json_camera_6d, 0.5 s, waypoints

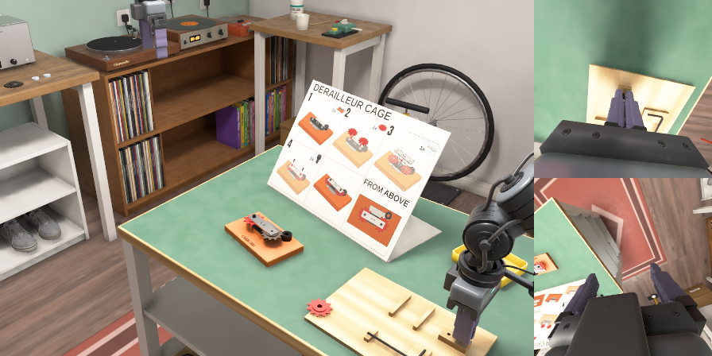R -293 -338 1351, -1 87 49, -51 -42 75, 94. L 335 261 883, 0 87 49, -67 36 -65, 6. Base. Camera 1539, 0 -87 -49
{"right": {"position": [-0.293, -0.338, 1.351], "rotation": [-0.859, 0.246, -0.449, -0.512, -0.421, 0.749], "gripper": 0.094}, "left": {"position": [0.335, 0.261, 0.883], "rotation": [0.744, 0.328, -0.582, -0.668, 0.360, -0.651], "gripper": 0.006}, "base": [0.000, 0.000, 0.000]}

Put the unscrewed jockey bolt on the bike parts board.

{"right": {"position": [-0.293, -0.338, 1.351], "rotation": [-0.859, 0.246, -0.449, -0.512, -0.421, 0.749], "gripper": 0.094}, "left": {"position": [0.335, 0.267, 0.886], "rotation": [0.728, 0.337, -0.597, -0.686, 0.352, -0.637], "gripper": 0.000}, "base": [0.000, 0.000, 0.000]}
